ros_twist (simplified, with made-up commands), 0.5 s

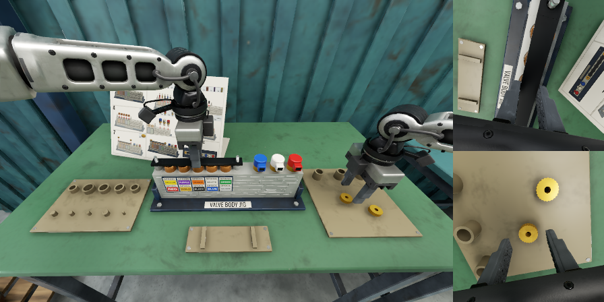R 371 -388 56, 0 0 -100, -99 12 0, 48. L 455 18 145, 0 1 -100, 99 -12 0, 24. Base. Head -8 40. Camera 125 -11 440, 76 -10 -64, -13 -99 0

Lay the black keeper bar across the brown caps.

right_twist: {linear: {x: 0.000, y: 0.000, z: 0.008}, angular: {x: 0.00, y: 0.00, z: 0.00}}
right_gripper: {position: 0.048}
left_twist: {linear: {x: 0.000, y: 0.000, z: -0.008}, angular: {x: 0.00, y: 0.00, z: 0.01}}
left_gripper: {position: 0.038}
cmd_vel: {linear: {x: 0.000, y: 0.000}, angular: {z: 0.000}}
head: {pan: 0.00, tilt: 0.00}
